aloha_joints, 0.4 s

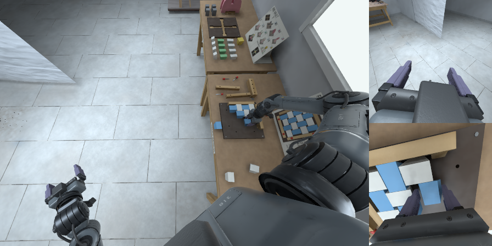R joints -10 78 -44 74 -35 1 24, 201 -639 49, 0 0 -100, -82 58 0, 55. L joints -21 25 5 130 10 -50 13, 485 392 356, 86 25 -44, 20 -97 -17, 94. Torso joints 578. Base. Head -36 69. Camera 205 -33 926, 29 -21 -93, -59 -81 0
[-0.374, 0.429, 0.086, 2.269, 0.174, -0.881, 0.219, 1.00, -0.172, 1.359, -0.764, 1.298, -0.612, 0.014, 0.422, 0.59, 0.578, 0.000, 0.000, 0.000, -0.632, 1.200]

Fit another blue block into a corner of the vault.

[-0.372, 0.430, 0.087, 2.268, 0.172, -0.881, 0.220, 1.00, -0.378, 1.474, -0.793, 1.497, -0.199, -0.141, 0.541, 0.59, 0.578, 0.000, 0.000, 0.000, -0.632, 1.200]
